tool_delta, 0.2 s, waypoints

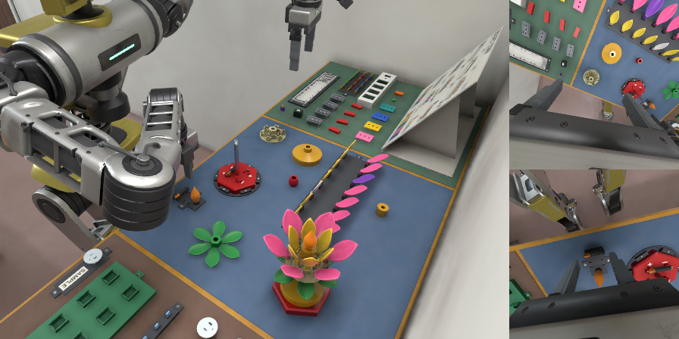R -172 582 619, 0 100 0, 57 0 82, 55. L 120 373 850, 0 100 0, -39 0 -92, 110. Base. Camera 633, 1 66 75, 100 -1 0

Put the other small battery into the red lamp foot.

R500500525 L500499501 B500500500
